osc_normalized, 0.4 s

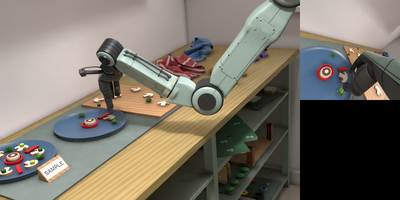R 689 120 76, 1 -2 -100, 68 -73 2, 21, tips 20 28 149, 20 84 150, 8 53 90, -13 49 80. Base. Camera -275 1278 627, 53 -78 -34, -84 -53 -10

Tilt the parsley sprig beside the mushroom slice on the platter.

[-0.034, 0.027, 0.000, -0.008, 0.006, 0.447, 0.62, 0.000, 0.000, 0.000, 0.000, 0.000, 0.000, 0.000, 0.000, 0.000, 0.000, 0.000, 0.000, 0.000, 0.000, 0.000]
